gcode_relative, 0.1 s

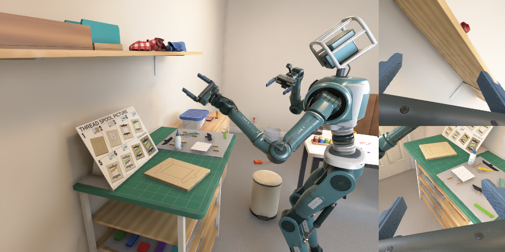R 341 -42 348, 34 85 -40, 93 -23 29, 110. L 606 456 413, 86 15 50, -15 -85 51, 110. Base. Camera -34 1363 550, 56 -77 -31, -81 -59 0

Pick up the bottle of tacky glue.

T2 G91 G1 X18.3 Y-7.0 Z-27.0 A0.5 B5.3 C2.4 S110.0
